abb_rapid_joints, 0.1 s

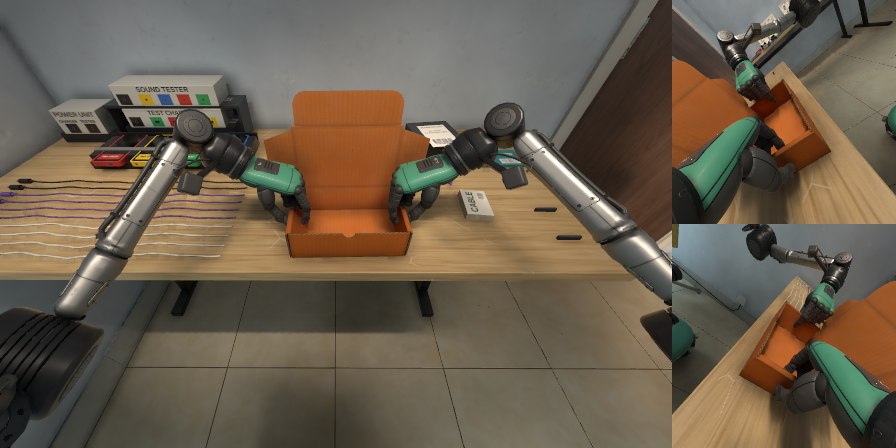R joints 67 37 -41 83 96 -84 -57, 564 -127 840, -1 13 -99, 1 99 13, 0, tips 15 37 123, 16 57 125, 7 45 62, -10 43 56, -22 42 51. L joints 59 25 -28 85 82 -90 -53, 562 82 839, 1 -17 -99, -3 98 -17, 6, tips 16 -34 123, 15 -64 125, 7 -45 62, -10 -43 56, -22 -42 51. Torso joints 155. Base. Head 0 31. Camera 194 0 1196, 71 0 -71, 0 -100 0
T_ROB_R: MoveAbsJ [67.4,37.5,-41.4,83.1,96.0,-84.4,-57.3], vmax, fine, tool0;
T_ROB_R: g_MoveTo 0.0;
T_ROB_R: Set_thumb [14.9,36.6,123.1];
T_ROB_R: Set_index [16.1,56.6,124.6];
T_ROB_R: Set_middle [6.8,45.0,62.4];
T_ROB_R: Set_ring [-10.3,42.8,55.9];
T_ROB_R: Set_little [-22.2,41.5,50.7];
T_ROB_L: MoveAbsJ [59.1,24.8,-27.6,85.3,81.5,-89.9,-53.3], vmax, fine, tool0;
T_ROB_L: g_MoveTo 5.6;
T_ROB_L: Set_thumb [15.7,-33.6,123.2];
T_ROB_L: Set_index [15.5,-63.7,125.3];
T_ROB_L: Set_middle [6.5,-44.7,62.3];
T_ROB_L: Set_ring [-10.0,-42.8,56.3];
T_ROB_L: Set_little [-22.2,-41.5,50.8];
Set_torso [155.1];
Set_base [0.0,0.0,0.0];
Set_head [0.1,31.0];

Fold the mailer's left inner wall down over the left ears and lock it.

T_ROB_R: MoveAbsJ [67.4,37.3,-41.5,82.8,95.9,-84.3,-57.4], vmax, fine, tool0;
T_ROB_R: Set_thumb [16.1,45.3,120.3];
T_ROB_R: Set_index [17.1,48.7,121.4];
T_ROB_R: Set_middle [6.8,44.8,63.0];
T_ROB_R: Set_ring [-10.7,43.1,56.6];
T_ROB_R: Set_little [-21.5,41.5,51.5];
T_ROB_L: MoveAbsJ [60.1,24.6,-28.6,85.0,80.6,-90.7,-52.5], vmax, fine, tool0;
T_ROB_L: g_MoveTo 0.0;
T_ROB_L: Set_thumb [15.7,-41.9,120.8];
T_ROB_L: Set_index [17.1,-52.7,122.4];
T_ROB_L: Set_middle [6.5,-44.8,62.6];
T_ROB_L: Set_ring [-10.2,-42.8,57.1];
T_ROB_L: Set_little [-21.6,-41.6,51.5];
